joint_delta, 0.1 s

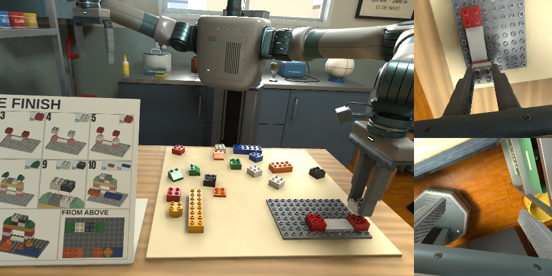R joints 126 63 -106 117 -68 97 -127, 484 -358 271, 0 0 -100, 0 -100 0, 128. L joints 103 60 -114 75 -80 79 -47, 642 548 71, -1 0 -100, -87 -49 1, 30. Torso joints 634. Base. Camera 1198 438 399, -83 -39 -39, -44 90 5

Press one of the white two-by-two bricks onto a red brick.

L489500499491497490499488 B500500500
